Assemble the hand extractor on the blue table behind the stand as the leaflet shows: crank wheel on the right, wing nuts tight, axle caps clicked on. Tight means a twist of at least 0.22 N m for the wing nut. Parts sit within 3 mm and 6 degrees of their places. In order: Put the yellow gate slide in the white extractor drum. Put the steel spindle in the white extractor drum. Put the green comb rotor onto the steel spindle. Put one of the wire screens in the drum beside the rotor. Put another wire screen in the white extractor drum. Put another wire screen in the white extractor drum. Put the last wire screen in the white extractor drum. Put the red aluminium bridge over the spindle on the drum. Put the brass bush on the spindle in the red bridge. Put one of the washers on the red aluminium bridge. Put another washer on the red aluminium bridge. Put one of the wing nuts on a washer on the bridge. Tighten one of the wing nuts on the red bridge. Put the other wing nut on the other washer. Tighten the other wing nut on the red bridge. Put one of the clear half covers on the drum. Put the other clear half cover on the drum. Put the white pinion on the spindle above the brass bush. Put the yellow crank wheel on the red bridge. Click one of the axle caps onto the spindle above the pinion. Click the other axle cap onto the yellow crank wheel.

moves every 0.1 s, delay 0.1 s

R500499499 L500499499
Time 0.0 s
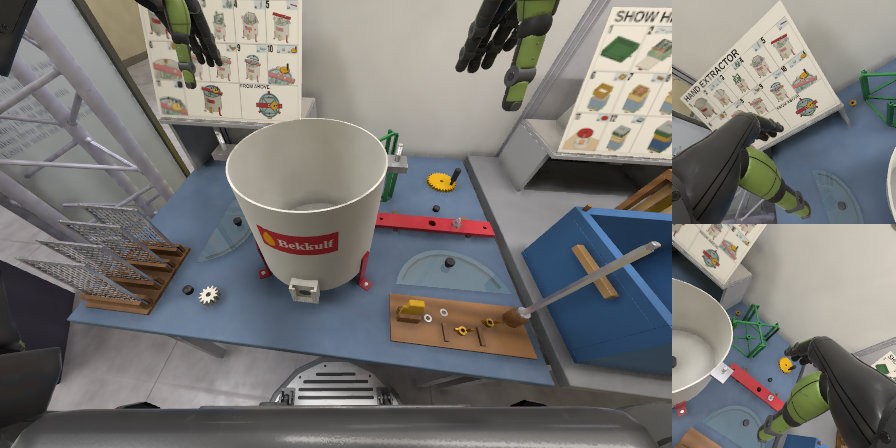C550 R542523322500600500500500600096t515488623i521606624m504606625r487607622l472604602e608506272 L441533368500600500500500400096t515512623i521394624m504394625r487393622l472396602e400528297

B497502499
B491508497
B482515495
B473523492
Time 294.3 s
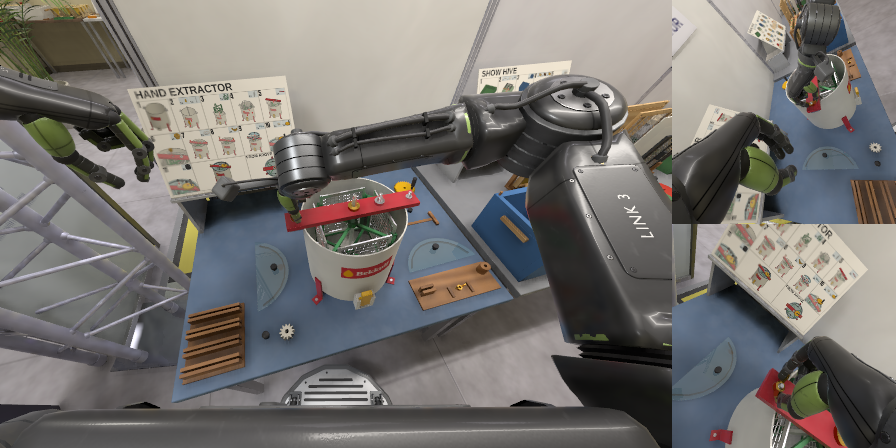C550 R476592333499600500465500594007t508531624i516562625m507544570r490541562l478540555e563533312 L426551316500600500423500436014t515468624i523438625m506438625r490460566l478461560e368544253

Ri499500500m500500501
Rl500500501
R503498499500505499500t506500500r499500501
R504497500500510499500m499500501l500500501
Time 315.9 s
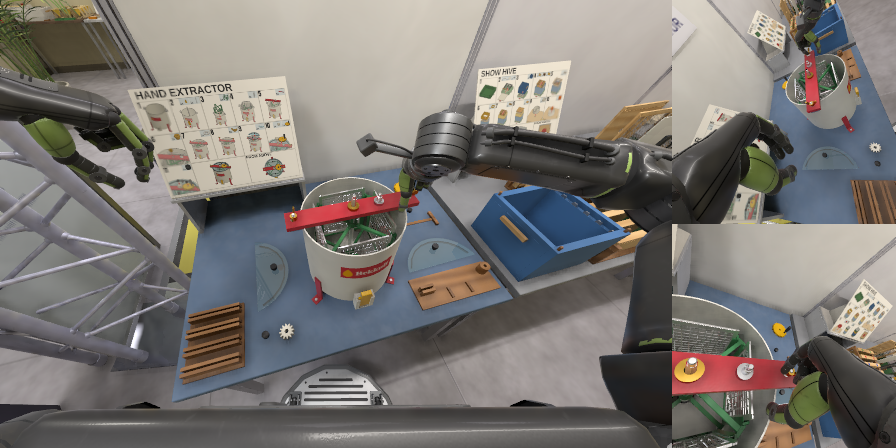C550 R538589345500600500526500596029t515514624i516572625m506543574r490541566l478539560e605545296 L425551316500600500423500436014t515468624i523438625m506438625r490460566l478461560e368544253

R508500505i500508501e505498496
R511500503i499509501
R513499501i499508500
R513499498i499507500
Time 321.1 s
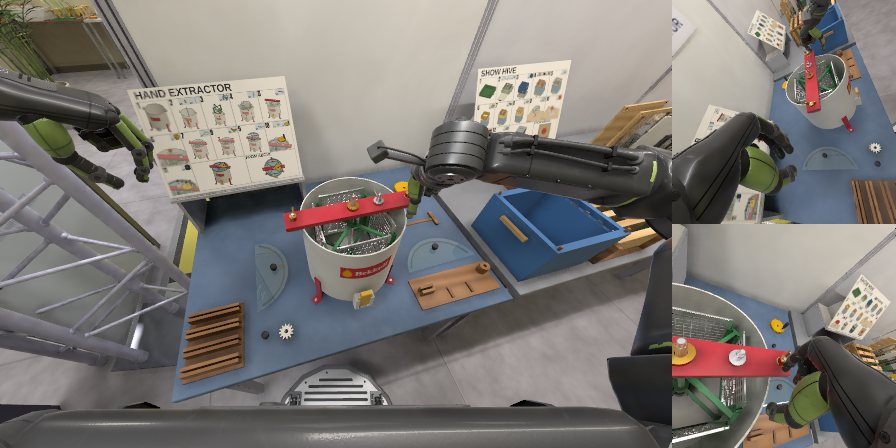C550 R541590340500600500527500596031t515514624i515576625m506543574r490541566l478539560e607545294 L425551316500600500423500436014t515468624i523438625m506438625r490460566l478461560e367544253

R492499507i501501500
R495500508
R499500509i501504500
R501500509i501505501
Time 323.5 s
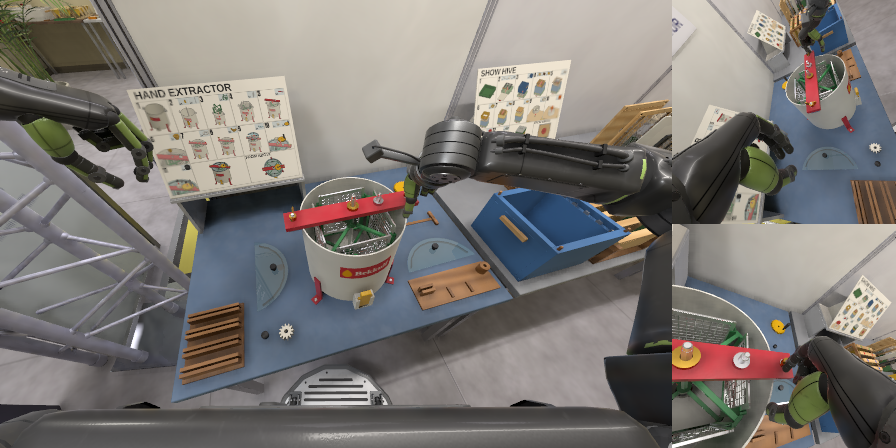C550 R539590341500600500527500596030t515514624i515574625m506543574r490541566l478539560e606545295 L425551316500600500423500436014t515468624i523438625m506438625r490460566l478461560e367544253

R497500509i501502501
R501500509i501504501
R504500508i500506500
R506500507i500507500
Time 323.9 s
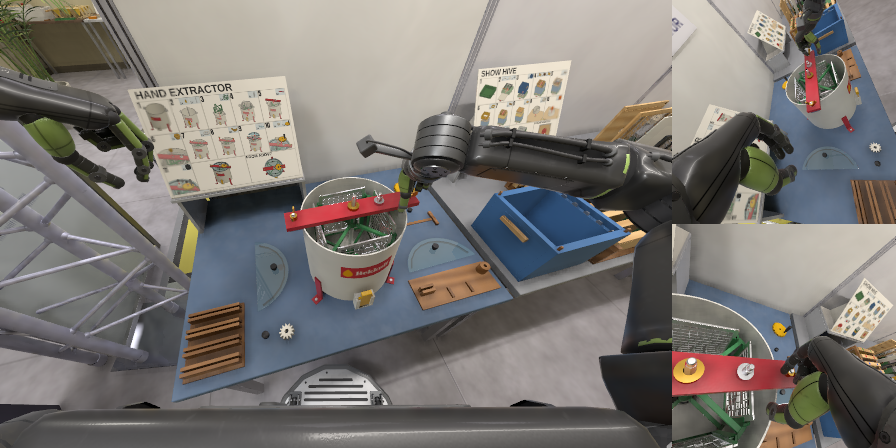C550 R538590344500600500527500596029t515514624i516572625m506543574r490541566l478539560e605546296 L425551316500600500423500436014t515468624i523438625m506438625r490460566l478461560e368544253

R509500505i500508500e505499496
R511500503i499509500e507497494
R513500500
R513499497i499507500
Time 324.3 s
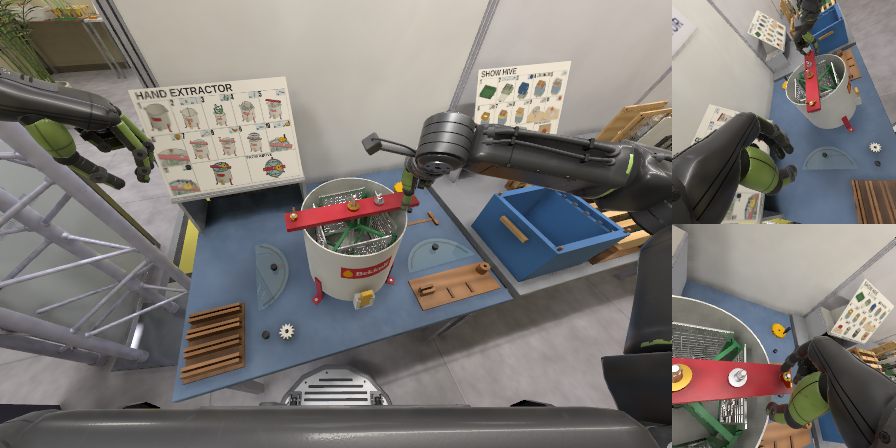C550 R541590347500600500526500597031t515514624i516577625m506543574r490541566l478539560e607545295 L425551316500600500423500436014t515468624i523438625m506438625r490460566l478461560e368544253

R512498495
R511499492i498503500
R508499491i498499500
R505499492i498497500
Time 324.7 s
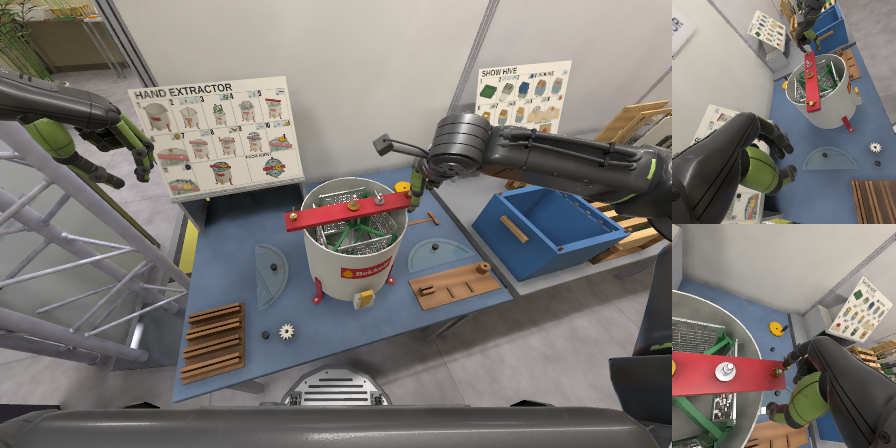C550 R545590345500600500526500597035t515514624i516585625m506543574r490541566l478539560e611546291 L425551316500600500423500436014t515468624i523438625m506438625r490460566l478461560e368544253

R502499494i499495500
Ri499494500
Ri500493500
Ri500493500
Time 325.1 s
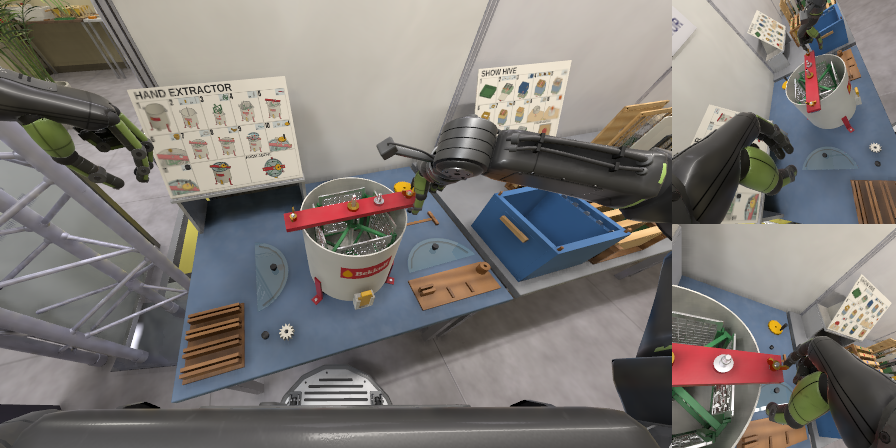C550 R546590343500600500526500597035t515514624i514585625m506543574r490541566l478539560e611546290 L425551316500600500423500436014t515468624i523438625m506438625r490460566l478461560e368544253

Ri500493500
Ri500492500
Ri501492500
hold
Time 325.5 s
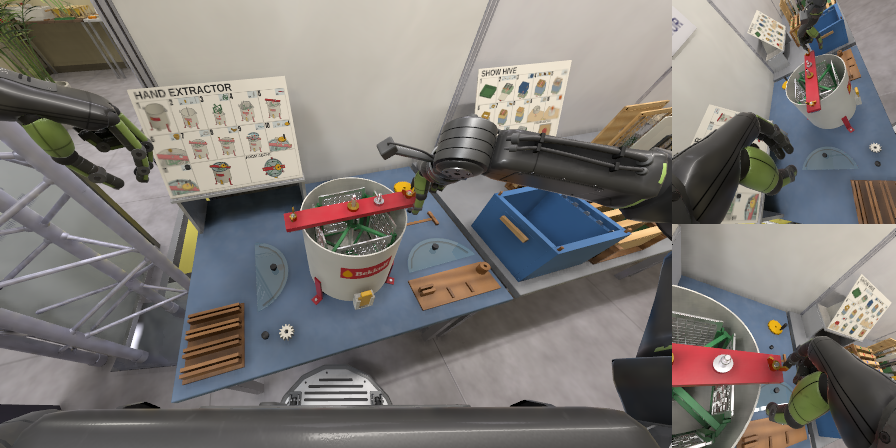C550 R546590343500600500526500596034t515514624i514582625m506543574r490541566l478539560e611546290 L425551316500600500423500436014t515468624i523438625m506438625r490460566l478461560e368544252

Ri501493500
Rt500508500i500498500
R500497500t500511500i500499500
R500493501t500511500i500500499
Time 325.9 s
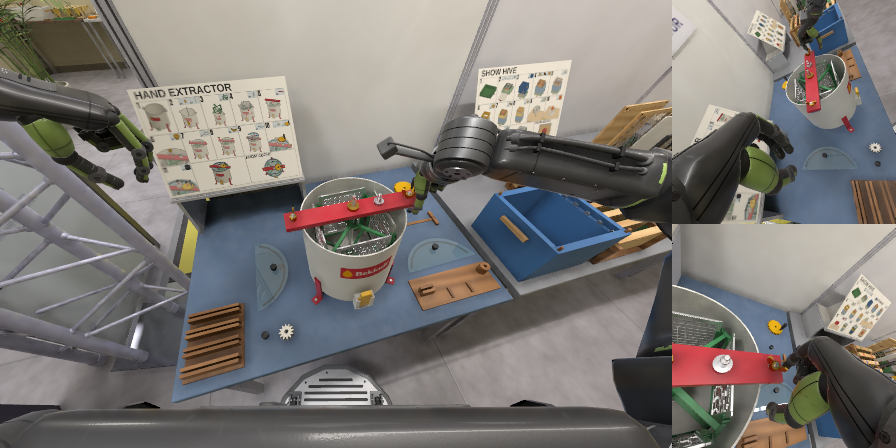C550 R546590343500600500526500596029t515518624i515581626m506543574r490541566l478539560e611546290 L425551316500600500423500436014t515468624i523438625m506438625r490460566l478461560e368544252

R500486501t500504500i500498500
R500484500500493500500t501508497i502486498m500500498r500500498l501500499
R500490502500474500500t503525491i504468493m500500497r500500497l501500497
R501497504500457500500t500497500i500499500m500500499r500499500l501500500
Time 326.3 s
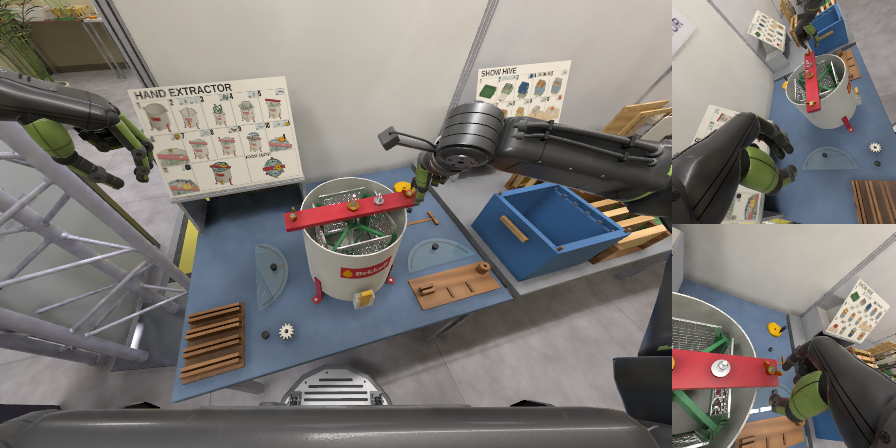C550 R546586344500600500522500598018t515527624i515576625m506543574r490541566l479539559e612544290 L425551316500600500423500436014t515468624i523438625m506438625r490460566l478461560e368544253

R501500504500452500500t499494503i498503502m500500502r500500502l500500501
R501500504500454500500t499491504i498505503r500500502e513506484
R500500504500455501500i499498501e506505492
R500500504500456501500t500501500i500497500e501507499
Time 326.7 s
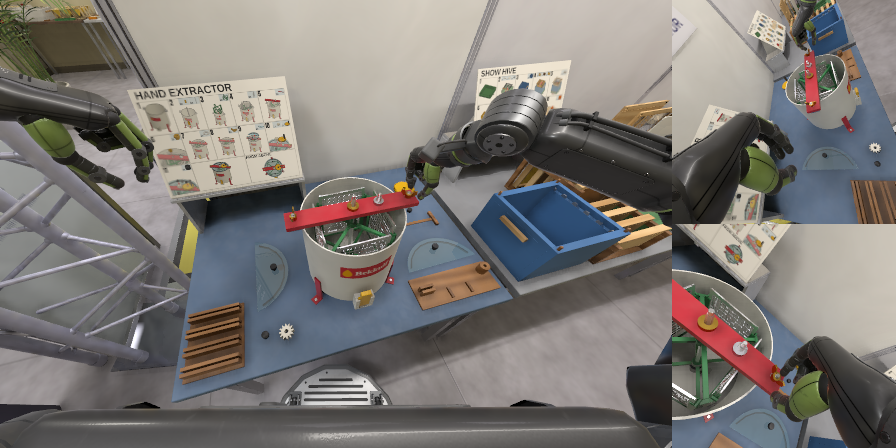C550 R545585346501600500457501590012t515529624i515568625m506543574r490540566l479539559e618547282 L425551316500600500423500436014t515468624i523438625m506438625r490460566l478461560e367544253

R500500504500456501500t501518495i502483495m500500498r500500498l500500499
R499500504499455500500t499500500i500498499m500501500r499500500l500500501
R499499504500454500500i499503501m500500501r500500501
R499500503500451500500i499507502m500500501r500500501l500500501
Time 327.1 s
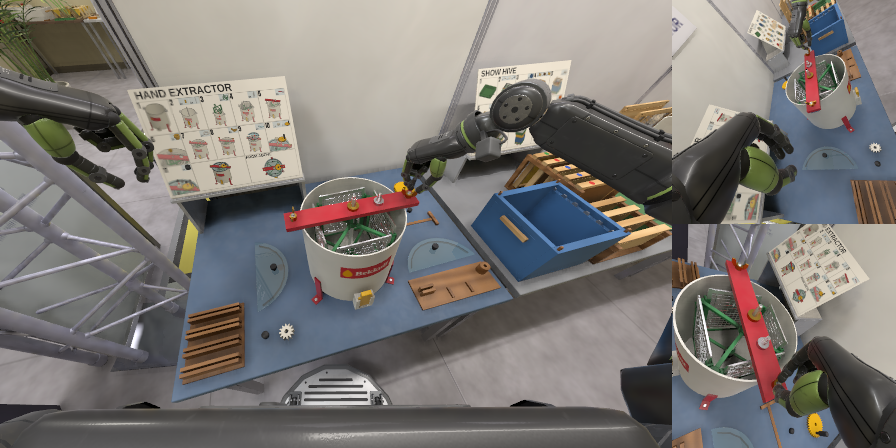C550 R545585349501600499406501535000t515536623i516559624m506544574r490540566l479539559e614551288 L425551316500600500423500436014t515468624i523438625m506438625r490460566l478461560e367544253

R499500503500449500500t500496501
R498499504499448500500
R498501503499454500500
R499504501500474500500
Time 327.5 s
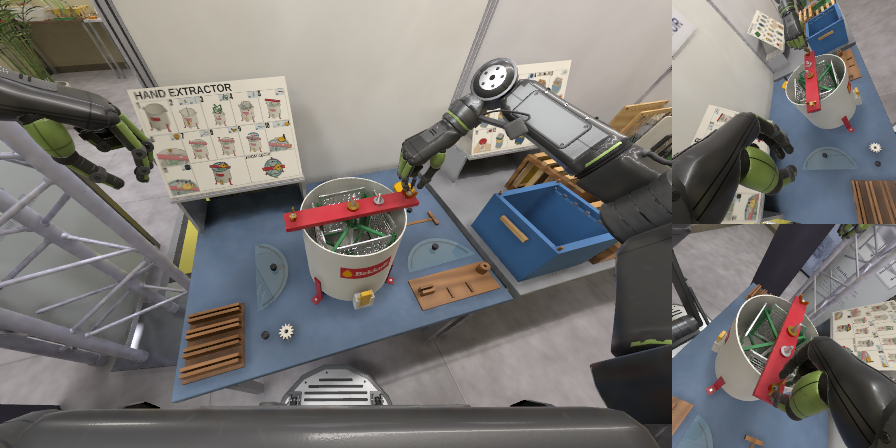C550 R544585351500600500408499461009t515530624i515563625m506544574r490540566l478539560e598553302 L425551316500600500423500436014t515468624i523438625m506438625r490460566l478461560e368544253

R501508499
R503509498500499499500
R503509498
R501506499
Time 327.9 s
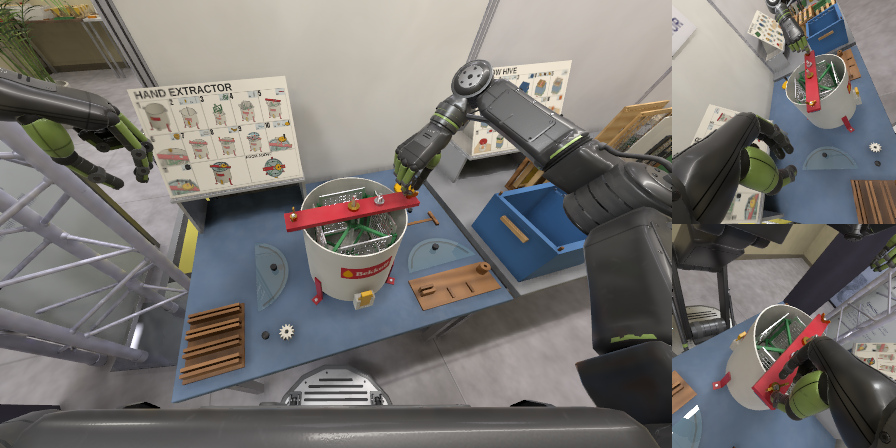C550 R544589351500600500415500448009t515529624i515563625m506544574r490540566l478539560e597555303 L425551316500600500423500436014t515468624i523438625m506438625r490460566l478461560e368544252

R500503500
R500501499
hold
hold
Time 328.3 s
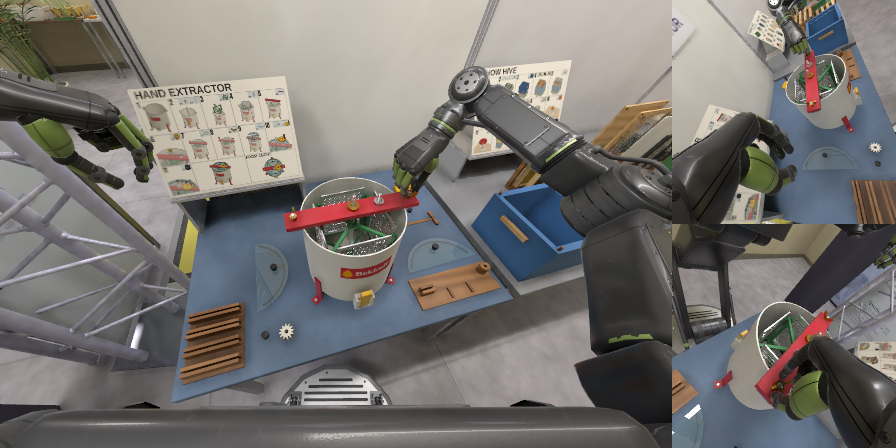C550 R544590351500600500415500448009t515529624i515563625m506544574r490540566l478539560e597555302 L425551316500600500423500436014t515468624i523438625m506438625r490460566l478461560e368544252

hold
hold
R501499499501511500500
R500499500501523500500e519500487
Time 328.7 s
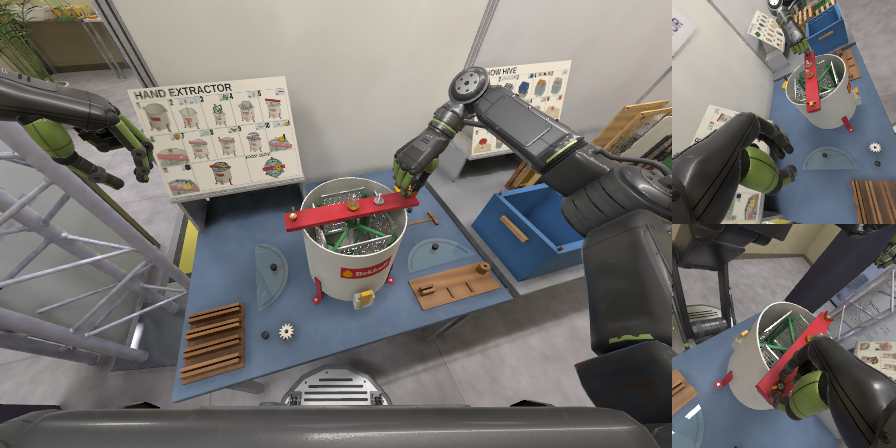C550 R544590351500600500413500450009t515529624i515563625m506544574r490540566l478539560e597555302 L425551316500600500423500436014t515468624i523438625m506438625r490460566l478461560e368544252

R501499499500527500500
R502498499500527501500
R501499499501527501500
R501499499501528500500e520497482
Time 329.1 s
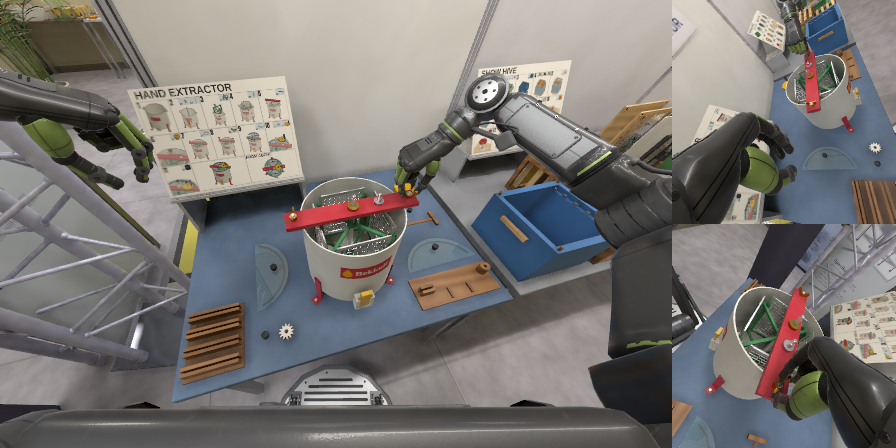C550 R544590351500600500401500489009t514529624i515564625m506544574r490540566l478539560e605556296 L425551316500600500423500436014t515468624i523438625m506438625r490460566l478461560e368544252

R501499499501528500500t502501500
R501499499501527500500
R501499500500527500500t503501500
R501499500500527501500t504501500i499500500
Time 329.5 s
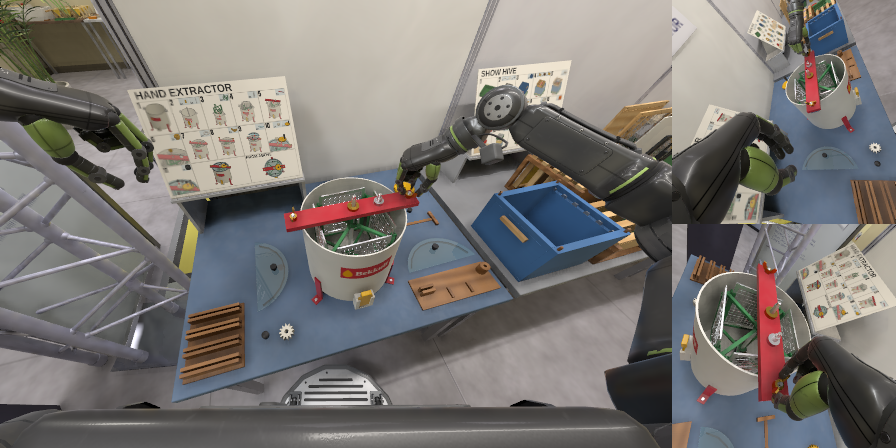C550 R544591351501600500406501535010t513529624i516564625m506543574r490540566l478539560e614554288 L425551316500600500423500436014t515468624i523438625m506438625r490460566l478461560e368544253

R501499500501528501500
R501498500501528500500t505502500e507492492
R501498500500528500500
R502498500500528500500i498500500
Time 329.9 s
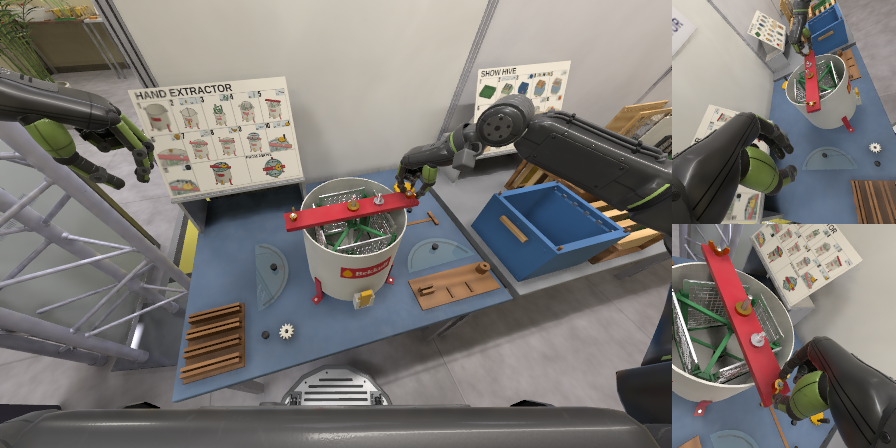C550 R544591351500600500425500566010t513529624i516564625m506543574r490540566l478539560e617553285 L425551316500600500423500436014t515468624i523438625m506438625r490460566l478461560e368544253

R502498500501528500500t506503500
R502498500501527500500t507503500
R502498500501521500500t509504500e496494504
R501499499500500500500
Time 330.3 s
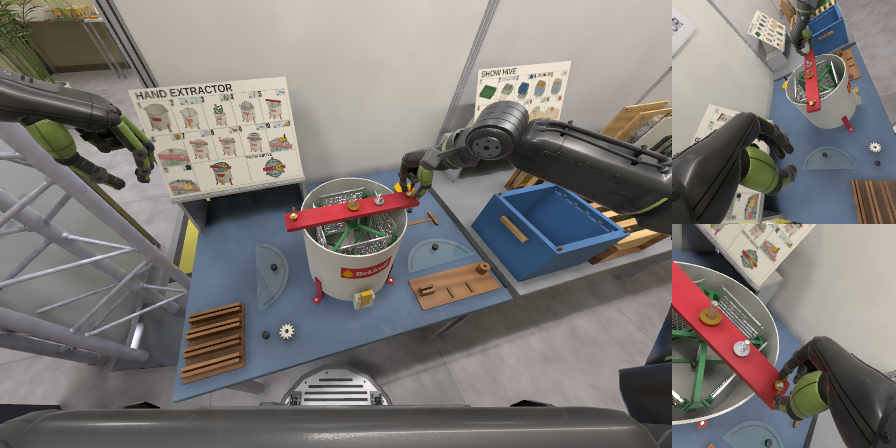C550 R544591351500600500455500589011t510528625i516563625m506543574r490540566l478539560e617551284 L425551316500600500423500436014t515468624i523438625m506438625r490460566l478461560e368544253

R502499499t512505499i497501500
Rt512505499
Rt512505499
hold
Rt513505499i498501500
R502499500500496500500t514503499i498503500
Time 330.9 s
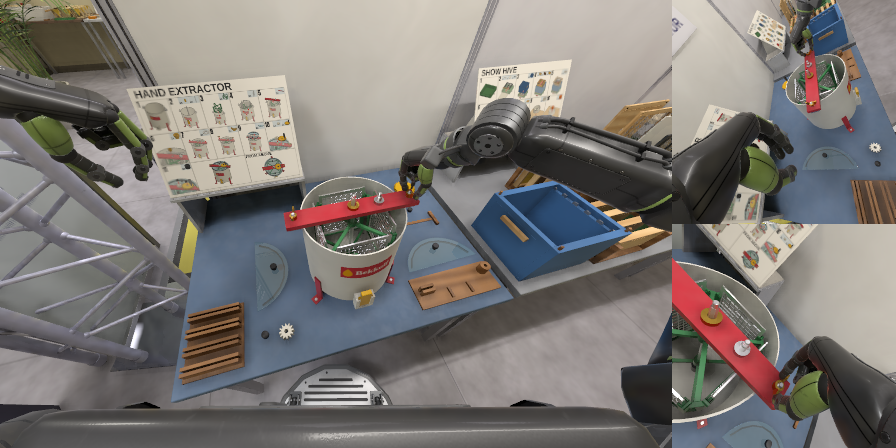C550 R544590351500600500451500587011t512528624i515564625m506543574r490540566l478539560e617549284 L425551316500600500423500436014t515468624i523438625m506438625r490460566l478461560e368544253

R503499500500489500500
R503498500500484500500t514503498i498504500
R502496500500483500500
R501492499500486500500t510502499
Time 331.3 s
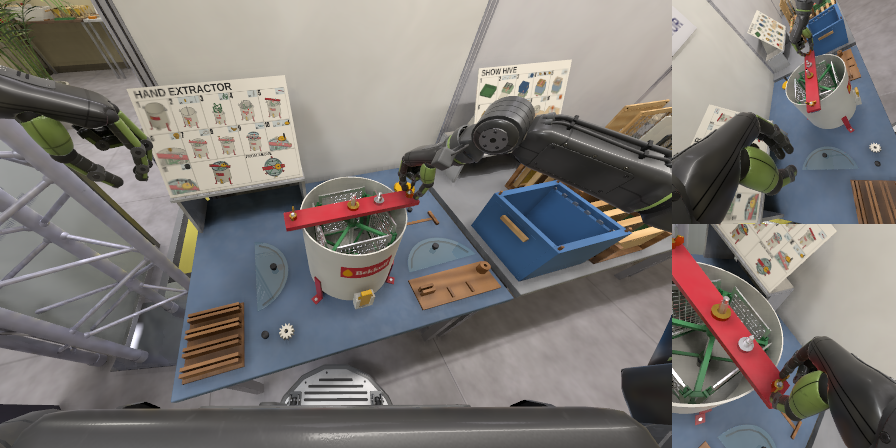C550 R544590351500600500438500579011t516529624i515565625m506543574r490540566l478539560e618550284 L425551316500600500423500436014t515468624i523438625m506438625r490460566l478461560e368544253

R500487499500492500500i498502500
R499482498500496500500t503503500
R499479498t494503500i500494499r500500499l501500499
R500484499t492505499i502490498m500500497r500500497l501500498
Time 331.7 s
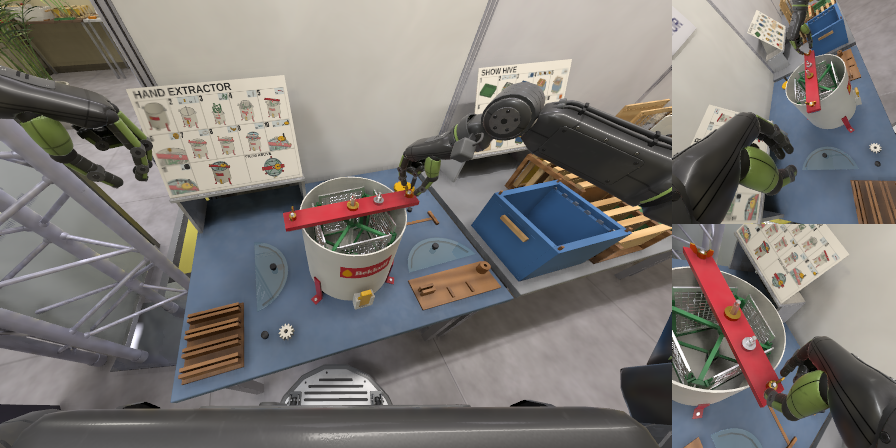C550 R544584351500600501427500568011t525530624i514568626m507543574r490540566l478539560e617549284 L425551316500600500423500436014t515468624i523438625m506438625r490460566l478461560e368544253

Rt492497501i500499500m499500500r501500500l501500500
R501498499m500500501r500500501l500500501
Rl500500501
hold
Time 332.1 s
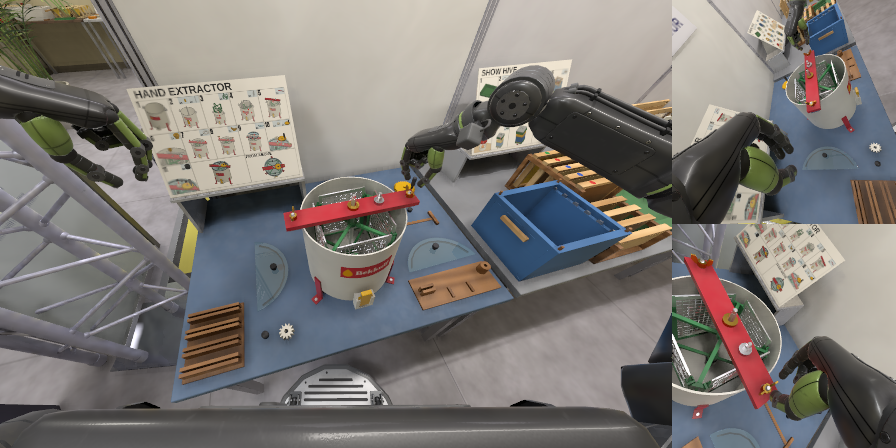C550 R544581351500600500427500568012t516527625i515566625m506543574r490540566l479539560e617548285 L425551316500600500423500436014t515468624i523438625m506438625r490460566l478461560e368544253

Rt499498500i500503500m500500501
Rt499490502i500513502m499501513
Rt499476502i502524502m498516537
Rt500467499i505530499m498544546
Rt501472496i505524497m499554534
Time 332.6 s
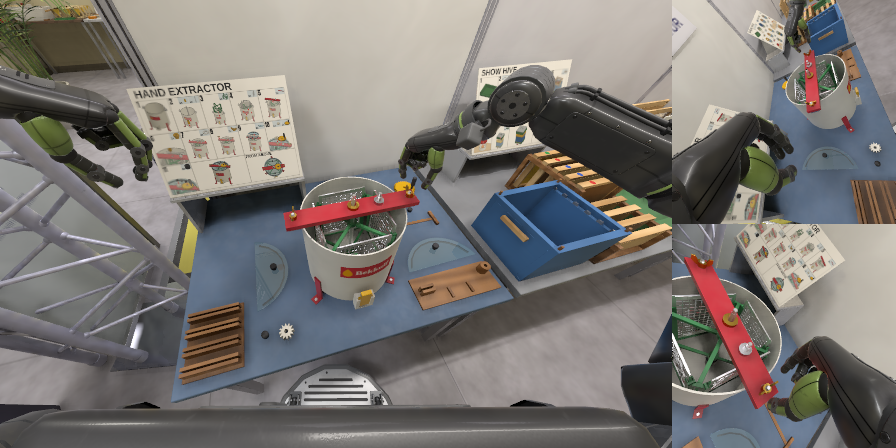C550 R544581351500600500427500568032t514516627i515580628m505545592r490540566l479539560e617548285 L425551316500600500423500436014t515468624i523438625m506438625r490460566l478461560e368544253

Ri507515497m502545512
Rm502524501
hold
Rt500501500i501499500m500500499
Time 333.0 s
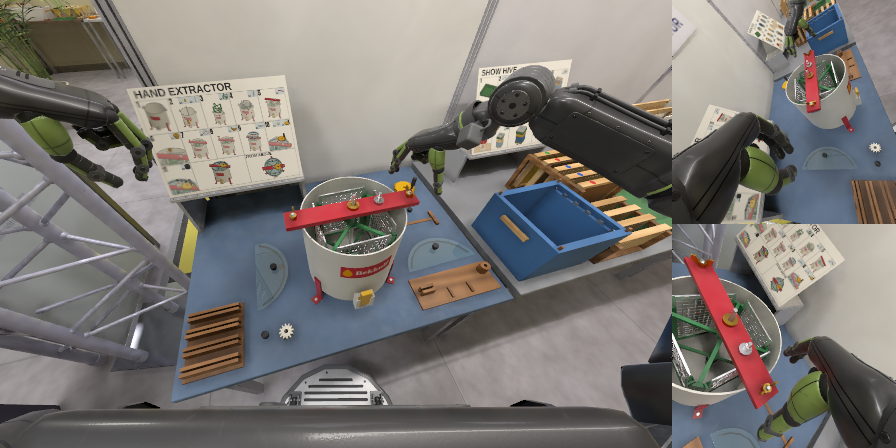C550 R544581351500600500427500568096t515488623i524605624m506605625r490540566l479539560e617548285 L425551316500600500423500436014t515468624i523438625m506438625r490460566l478461560e368544253

R510505501500501500500t500511501i500486501m500488500
R524513505500502500500t500516501i500486501m500488500
R535520508500504500500t500514501i500488500m500487500
R543524509500504500500t500513500i500489500m500488500
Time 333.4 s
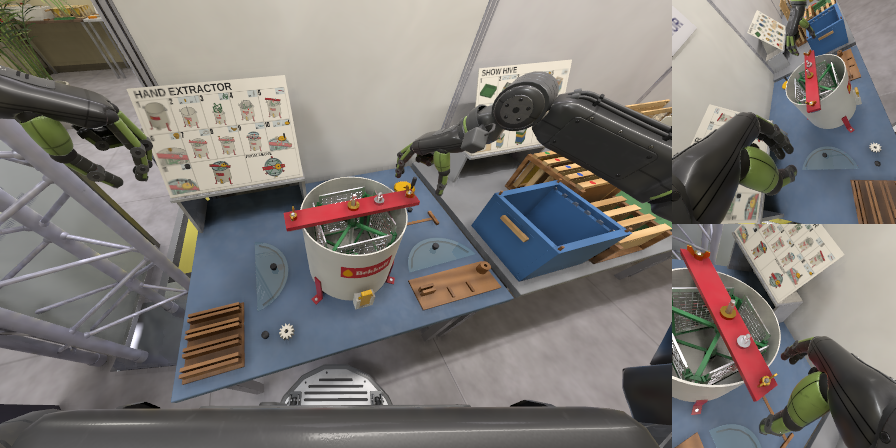C550 R549584352500600500428500569082t515498624i524593626m506596625r490540566l479539560e619549282 L425551316500600500423500436014t515468624i523438625m506438625r490460566l478461560e368544253

R546526510500504500500t500513500i500489500m500488500
R545527510500505500500t500513500i500489500m500488500e508507487
R542530509500505500500t500505500i500494500e507505488
R539535508500504500500t500511499i499494499m500495499r500500499l500500499e505509490
